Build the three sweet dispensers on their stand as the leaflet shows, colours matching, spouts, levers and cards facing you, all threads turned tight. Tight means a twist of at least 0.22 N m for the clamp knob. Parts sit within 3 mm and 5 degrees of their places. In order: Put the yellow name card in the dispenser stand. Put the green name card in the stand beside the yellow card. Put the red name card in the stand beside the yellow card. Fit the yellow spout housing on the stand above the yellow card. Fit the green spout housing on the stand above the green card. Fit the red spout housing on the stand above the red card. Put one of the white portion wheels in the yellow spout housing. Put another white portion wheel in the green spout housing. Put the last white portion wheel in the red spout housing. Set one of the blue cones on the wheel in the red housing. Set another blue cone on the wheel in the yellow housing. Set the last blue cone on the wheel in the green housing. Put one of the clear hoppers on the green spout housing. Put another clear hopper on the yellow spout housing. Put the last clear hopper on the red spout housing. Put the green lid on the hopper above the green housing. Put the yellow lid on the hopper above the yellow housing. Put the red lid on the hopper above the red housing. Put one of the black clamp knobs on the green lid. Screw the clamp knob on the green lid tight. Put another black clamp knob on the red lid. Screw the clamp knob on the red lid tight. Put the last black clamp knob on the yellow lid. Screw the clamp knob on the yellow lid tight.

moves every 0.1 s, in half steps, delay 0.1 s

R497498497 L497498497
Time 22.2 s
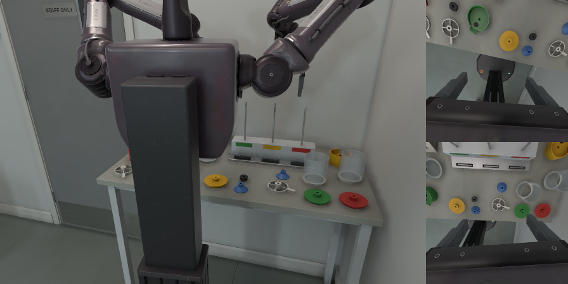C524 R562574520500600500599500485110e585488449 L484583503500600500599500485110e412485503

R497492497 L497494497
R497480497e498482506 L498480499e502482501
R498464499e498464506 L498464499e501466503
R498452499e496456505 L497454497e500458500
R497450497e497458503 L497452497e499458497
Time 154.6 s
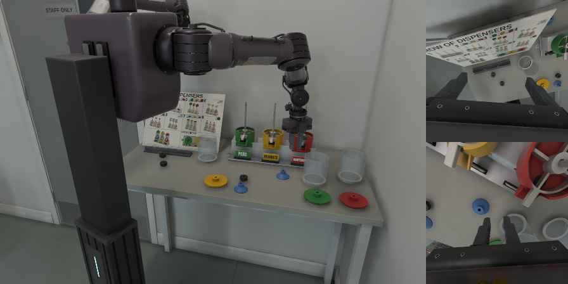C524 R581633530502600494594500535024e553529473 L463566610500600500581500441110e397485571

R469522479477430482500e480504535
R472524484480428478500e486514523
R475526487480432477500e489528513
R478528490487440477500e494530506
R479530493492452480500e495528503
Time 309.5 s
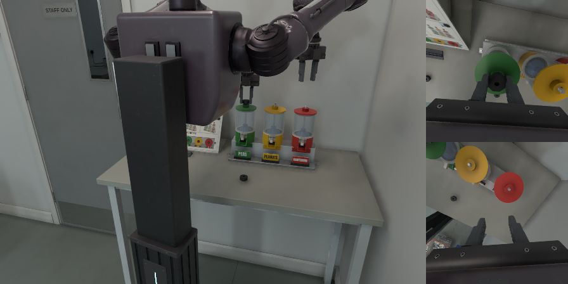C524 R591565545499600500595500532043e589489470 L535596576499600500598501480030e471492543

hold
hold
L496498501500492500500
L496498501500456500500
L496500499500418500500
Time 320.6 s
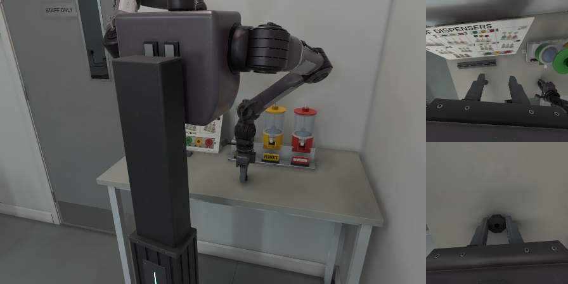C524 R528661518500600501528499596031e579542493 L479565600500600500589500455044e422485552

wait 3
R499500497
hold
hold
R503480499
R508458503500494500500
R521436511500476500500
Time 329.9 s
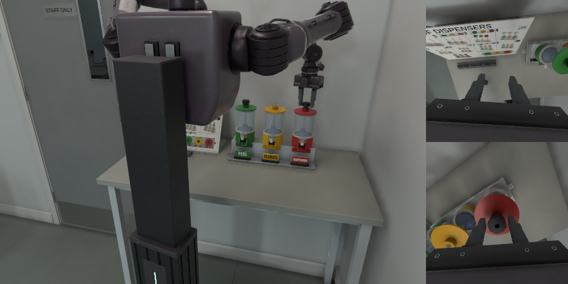C524 R598595558501600500580499440042e587509485 L479565600500600500589500455044e422485552

R499498496502390501500
R499498496500392500500
R497498497500392500500
R497498497500390500500
R499498496500390500500e493504508
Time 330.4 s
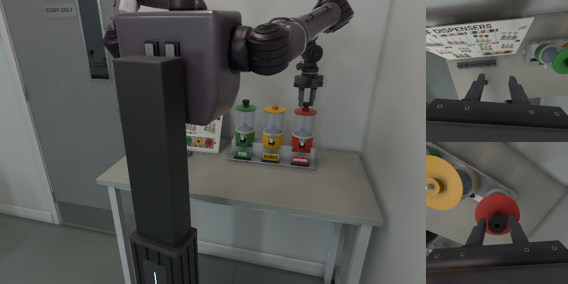C524 R597595558500600500591500540042e585504485 L479565600500600500589500455044e422485552

R499500496500390500500
R499500496500392500500e493504508
R497498497502392501500e495508509
R499498496500392500500e495510509
R499498496500390500500e494510511
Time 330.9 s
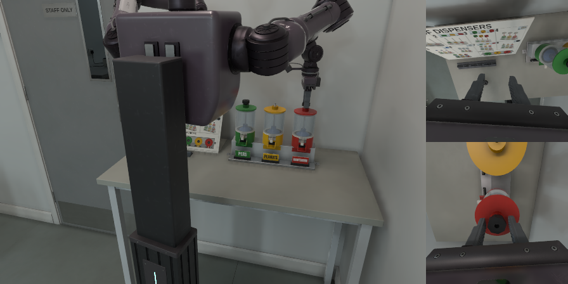C524 R597595558499600500510500600042e585503485 L479565600500600500589500455044e422485552

R497498497502390501500
R497500495500390500500e492506510
R499498496501390498500e494510511
R499500496500390500500e492506510
R499498496500390500500e490502511
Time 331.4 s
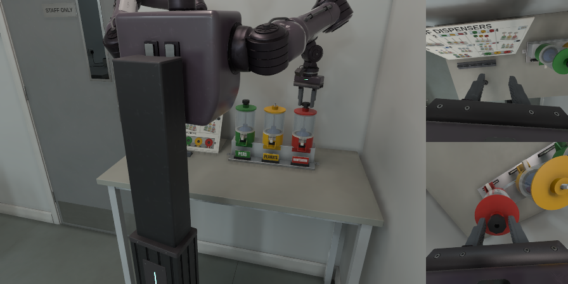C524 R597595558500600500418500557042e585503486 L479565600500600500589500455044e422485552

R499498497500390500500e492506510
R499498497500392500500e494510511
R499500497500390500500
R499500496500390500500e490500509
R499498497500390500500e495510509
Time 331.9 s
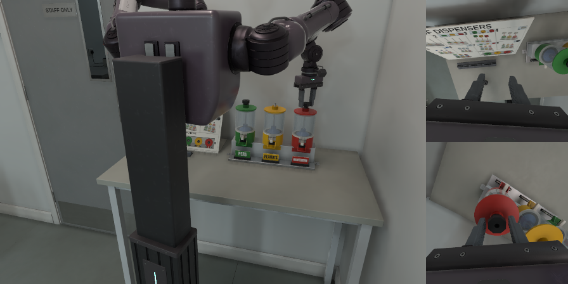C524 R598595558500600499410500456042e584503486 L479565600500600500589500455044e422485552

R499498497499400502460
R499498496499438502460e492506510
R499498496500478500460
hold
R499498496500500500465
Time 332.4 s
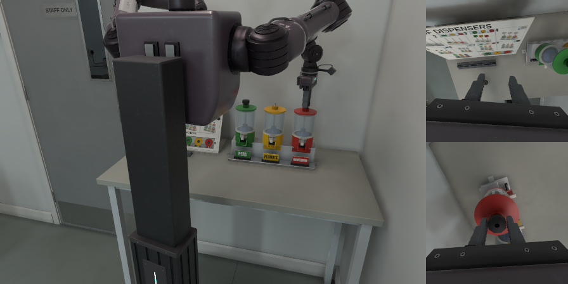C524 R598595558500600499450499413031e584503486 L479565600500600500589500455044e422485552

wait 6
R499498496
hold
hold
R499498496500548500500
R499498496500596500500
R499498496500608500500
R499498496500608500500
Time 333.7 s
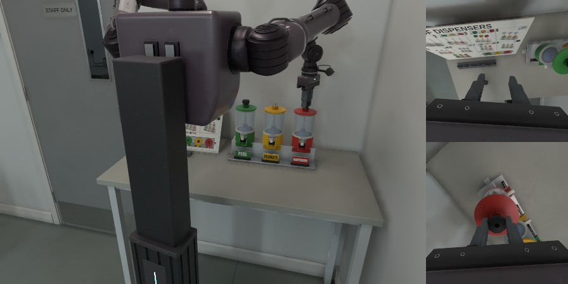C524 R598595558500600499423499437031e585505486 L479565600500600500589500455044e422485552

R499498496500610500500e500520506
R499498496500610500500e495508509
R499498496498610499500e490500509
R499498496498610499500
R499498496500610500500e495506509
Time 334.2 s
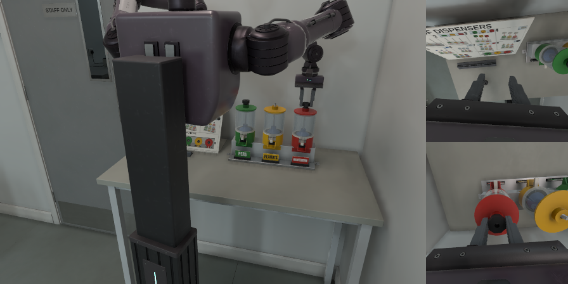C524 R598595558499600500406499535031e587508485 L479565600500600500589500455044e422485552

R499498496498610499500e491498508
R499498496498610499500e490500509
R499498496498610499500e493506508
R499498496498610499500e492506510
R499498496500610500500e492502510
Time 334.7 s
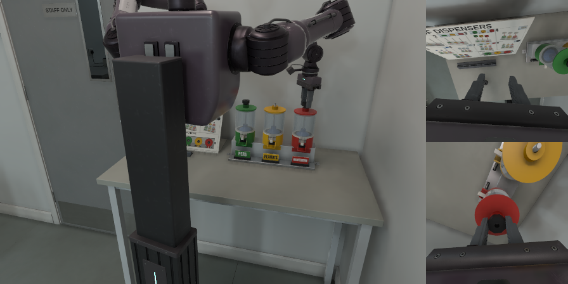C524 R597595558499600501485499599031e587508485 L479565600500600500589500455044e422485552

R499498496500610500500e490498511
R499498496497610501500
R499498496499610502500e491506514
R499498496500610500500e489498513
R499498496500610500500
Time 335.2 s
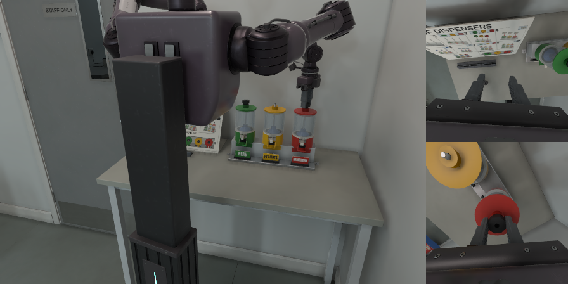C524 R598595558500600501579499561031e588508484 L479565600500600500589500455044e422485552

R499498496499610502500e492506512
R499498496499610502500e489502513
R499498496500610500500e492506510
R499498496500608500500e490502511
R499498496500608500500
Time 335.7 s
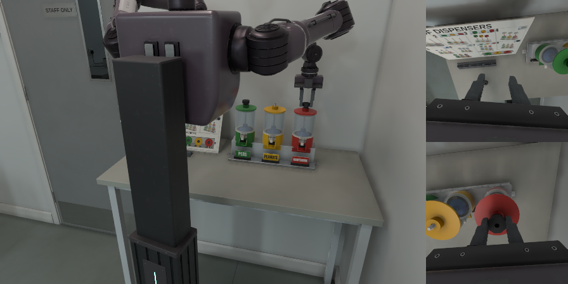C524 R598595558501600500592499461031e587509485 L479565600500600500589500455044e422485552

R499498496500610500500e494516511
R499498496500604500500
R499498496500562500500
R499498496500520500500
hold
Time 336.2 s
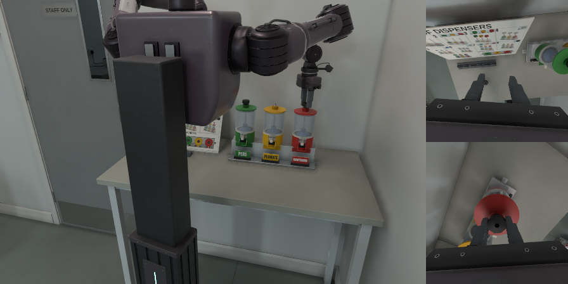C524 R598595558501600500527499404031e588511485 L479565600500600500589500455044e422485552

hold
R499498496500500500511
hold
hold
hold
hold
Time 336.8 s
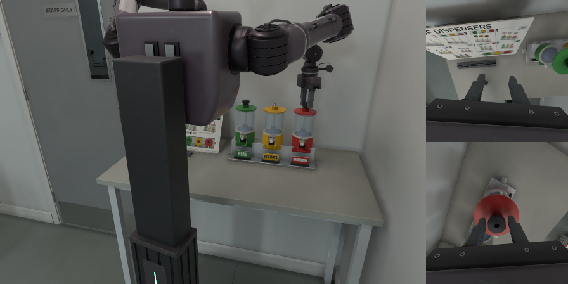C524 R598595558501600500526499403042e588511485 L479565600500600500589500455044e422485552

hold
R497498497500476500500
R497498497500430500500
R497498497502400501500e491486508
R497498495500392500500
R499498496500390500500e486482510
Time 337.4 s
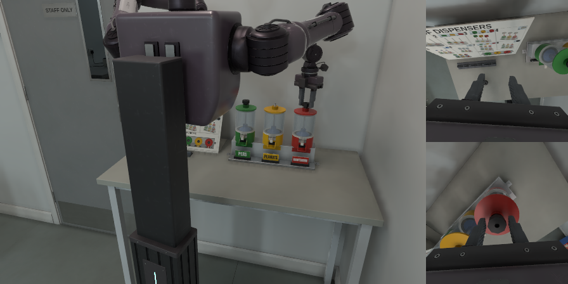C524 R598595558501600500566500425042e587509485 L479565600500600500589500455044e422485552

R497500497500390500500
R497498497500390500500
R497498497500390500500
R499498496500390500500e490498509
R499498496500390500500
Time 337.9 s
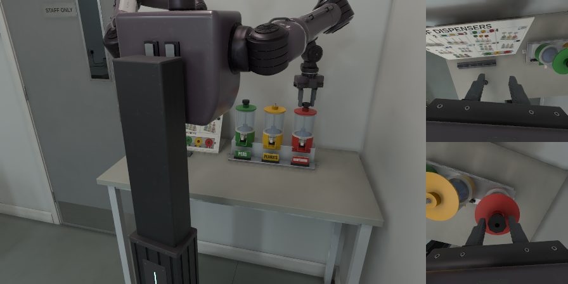C524 R597595558500600500598500520042e585503485 L479565600500600500589500455044e422485552

R499500496500392500500e495508509
R497498497500392500500
R499500496500390500500e495508509
R499498496502390501500
R499498496500392500500e496508507
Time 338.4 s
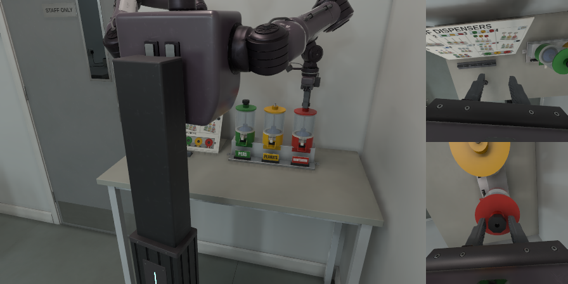C524 R597595558500600500530500595042e585503485 L479565600500600500589500455044e422485552

R497498497500390500500
R497500495500390500500e492504510
R499498496500390500500e492506512
R499498496500390500500e494512513
R499498497500390500500
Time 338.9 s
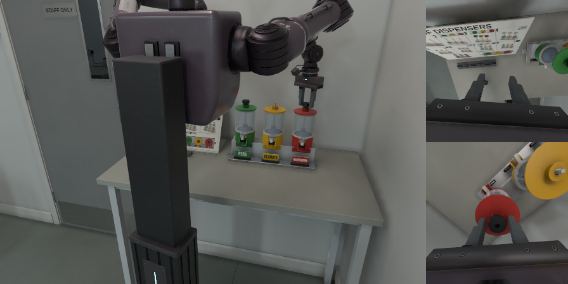C524 R598595557499600500432500573042e585503485 L479565600500600500589500455044e422485552

R499500496500392500500e492506512
R499498496500390500500e495508509
R499498496500390500500e492506510
R499498497502390501500e492504512
R499498497500390500500e492506510
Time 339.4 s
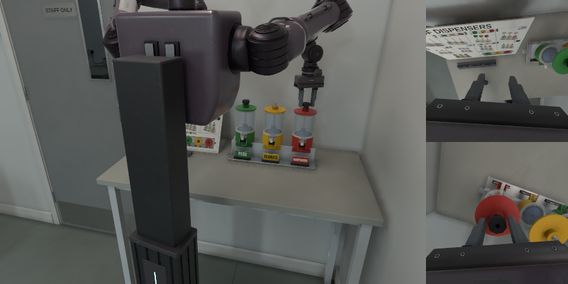C524 R598595557500600499403500477042e585503486 L479565600500600500589500455044e422485552

R499498496500392500500e494508511
R497500497500416500460
R499500497500460500460
R499498496500490500460
hold
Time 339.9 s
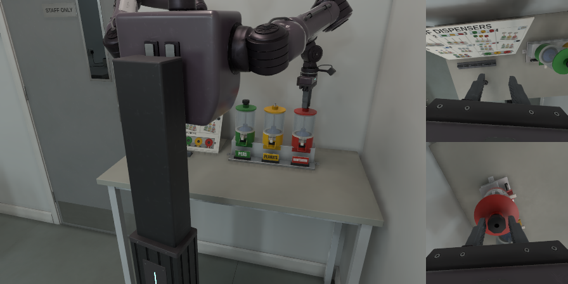C524 R598595557501600499450500414042e584503486 L479565600500600500589500455044e422485552

hold
R499498497500502500468
hold
hold
hold
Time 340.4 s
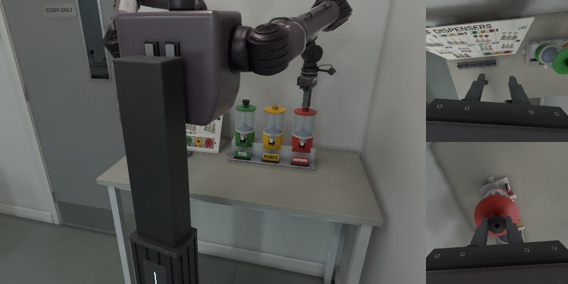C524 R598595557501600499450500414031e584502486 L479565600500600500589500455044e422485552

hold
R497498495500546500500
R497498495500592500500
R497498495500608500500
R497498495500608500500
R499498497500608500500e497520509
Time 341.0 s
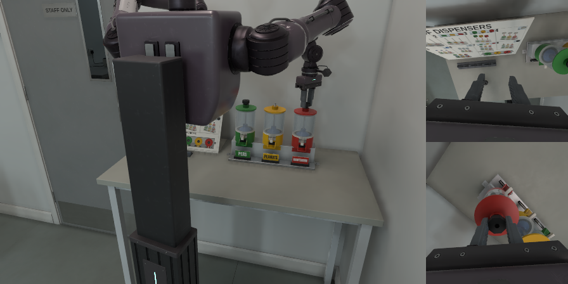C524 R598595557500600499411500453031e586506485 L479565600500600500589500455044e422485552

R499498497500608500500
R499498497500610500500e493504508
R499498496500610500500
R499498496500608500500e495506509
R499498496500610500500e493500508
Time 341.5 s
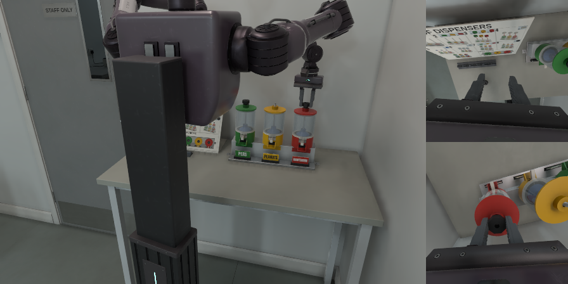C524 R597595557499600500415500553031e587509485 L479565600500600500589500455044e422485552

R499498496500608500500
R501498496500608500500e492502510
R501498496500608500500
R501498496500610500500e492504510
R501498496500610500500e490496509
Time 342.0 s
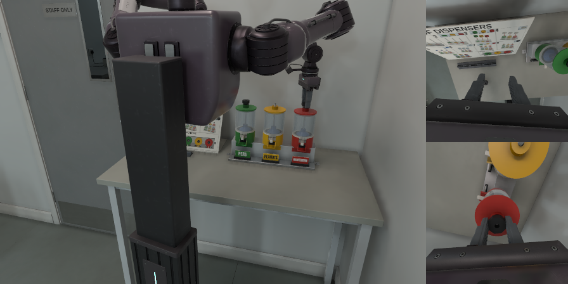C524 R597595558499600500504500600031e588509485 L479565600500600500589500455044e422485552

R502498494500608500500
R500498494500608500500e494506511
R500498494500608500500e492502512
R500498494500608500500e492504512
R500498494500608500500e489500513
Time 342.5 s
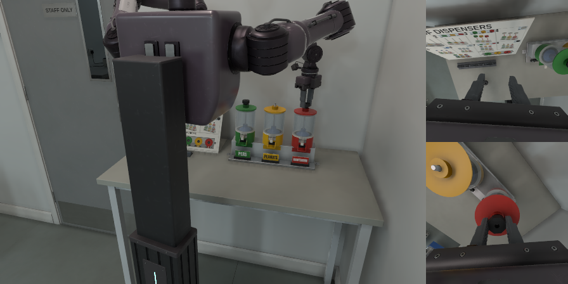C524 R597596558500600501589500547031e588509484 L479565601500600500589500455044e422485552

R500498494500608500500e489500513
R500498494500608500500e491506514
R498498493500610500500e491506514
R498498493500610500500e489502515
R498498493500608500500
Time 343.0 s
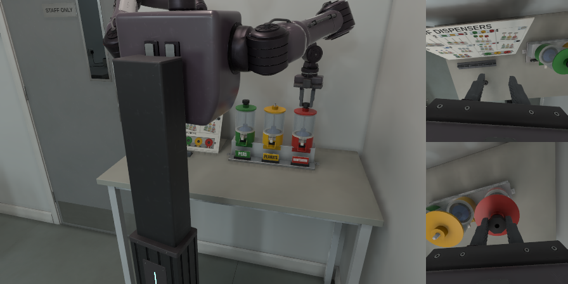C524 R598596558501600501584500446031e587509485 L479565601500600500589500455044e422485552

R498498493500600500500
R498498493500562500500
hold
hold
R497498495500500500500
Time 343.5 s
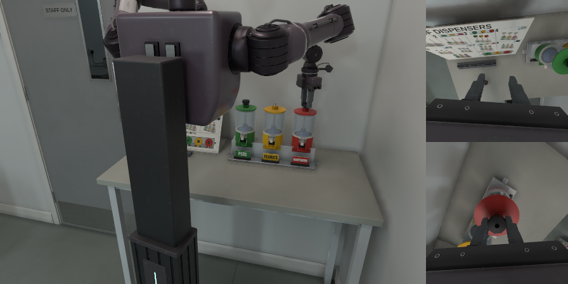C524 R598596558501600500530500405031e588511485 L479565601500600500589500455044e422485552

hold
R497498495500498500511
hold
hold
hold
R497500495500492500500
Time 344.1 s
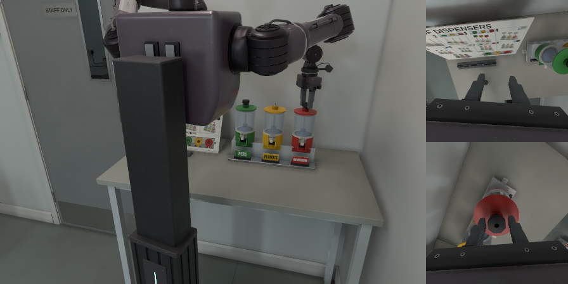C524 R598595558501600500530500405042e588511485 L479565600500600500589500455044e422485552

R499500497500454500500
R499498497500412500500e488486511
R497498497500394500500
R497498497500392500500
R497498497500390500500e484480511
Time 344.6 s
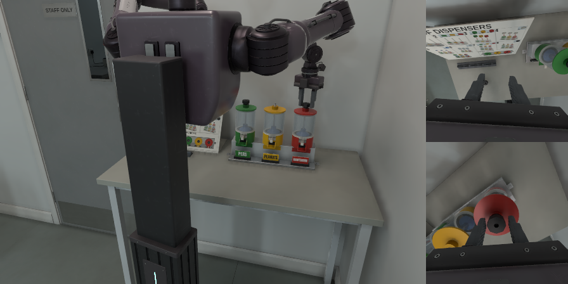C524 R598596558501600500577500436042e587508485 L479565600500600500589500455044e422485552

R499496497500390500500
R499498496500392500500
R497500497500390500500e493502508
R499498497500390500500
R499500496500392500500e495508509
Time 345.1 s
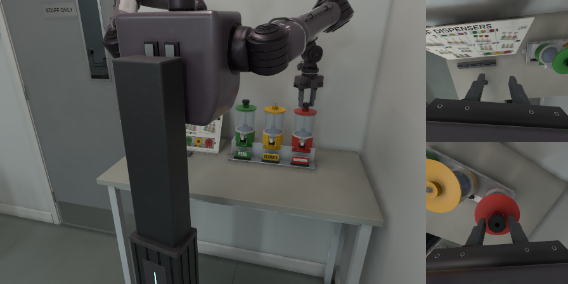C524 R597595558500600501593500536042e585503485 L479565600500600500589500455044e422485552

R499498496500392500500
R500500494500390500500e493504508
R497498497502390501500e495508509
R497498495500390500500e495508509
R499498496500390500500
